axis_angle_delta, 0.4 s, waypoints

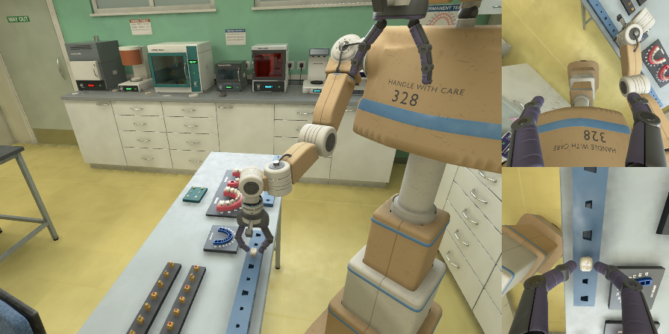R 459 -268 63, 0 0 -100, 62 -79 0, 26, tips 0 -22 146, 0 21 147. L 281 -43 575, 0 0 -100, 0 -100 0, 126, tips 0 75 146, 0 -74 147. Base. Camera 880 217 679, -58 -67 -46, -75 67 -3

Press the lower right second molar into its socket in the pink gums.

right position: 0.0 0.0 -0.7; rotation: -0.28 -0.96 0.00 0.6; gripper: 1.6; thumb: 0.0 0.5 0.0; index: 0.0 -0.5 0.0
left position: 0.0 0.0 0.0; rotation: 0.07 1.00 0.00 0.1
base: 0.0 0.0 0.0
